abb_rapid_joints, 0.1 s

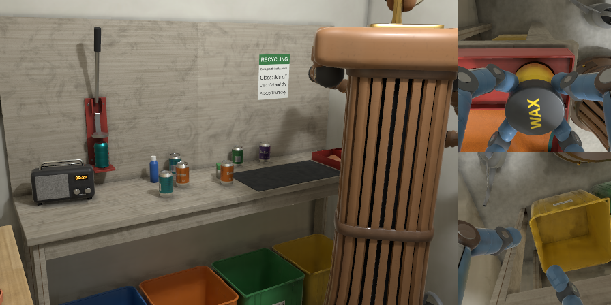R joints 51 48 -107 114 46 -94 -2, 505 -99 -4, 0 0 -100, 34 94 0, 50, tips 0 -35 179, 146 0 158, 0 35 179, -146 0 157. L joints 8 87 -113 71 95 -67 147, 748 -52 102, 0 0 -100, -10 -100 0, 58, tips 0 39 178, 39 1 178, 0 -38 178, -38 0 179. Torso joints 514. Base. Camera -1853 352 739, 95 15 -26, 16 -99 1
T_ROB_R: MoveAbsJ [51.1,48.3,-106.7,114.5,45.7,-94.5,-2.3], vmax, fine, tool0;
T_ROB_R: g_MoveTo 49.8;
T_ROB_R: Set_thumb [0.0,-34.7,179.0];
T_ROB_R: Set_index [145.7,0.0,157.9];
T_ROB_R: Set_middle [-0.1,34.7,179.0];
T_ROB_R: Set_ring [-145.5,0.0,157.2];
T_ROB_L: MoveAbsJ [8.2,87.2,-113.2,70.7,95.0,-67.3,146.5], vmax, fine, tool0;
T_ROB_L: g_MoveTo 57.9;
T_ROB_L: Set_thumb [0.0,39.3,178.3];
T_ROB_L: Set_index [39.0,0.6,178.4];
T_ROB_L: Set_middle [0.0,-38.2,178.1];
T_ROB_L: Set_ring [-38.5,0.5,178.7];
Set_torso [513.8];
Set_base [0.0,0.0,0.0];

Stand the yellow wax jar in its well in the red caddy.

T_ROB_R: g_MoveTo 49.5;
T_ROB_R: Set_thumb [0.0,-34.4,179.4];
T_ROB_R: Set_index [146.0,0.0,157.6];
T_ROB_R: Set_middle [-0.1,34.8,178.9];
T_ROB_R: Set_ring [-145.6,0.0,157.1];
T_ROB_L: MoveAbsJ [8.2,86.6,-113.1,70.4,94.7,-66.9,146.3], vmax, fine, tool0;
T_ROB_L: g_MoveTo 43.3;
T_ROB_L: Set_thumb [0.0,24.1,172.2];
T_ROB_L: Set_index [16.1,1.6,168.4];
T_ROB_L: Set_middle [-0.7,-18.1,170.0];
T_ROB_L: Set_ring [-16.3,2.3,169.6];
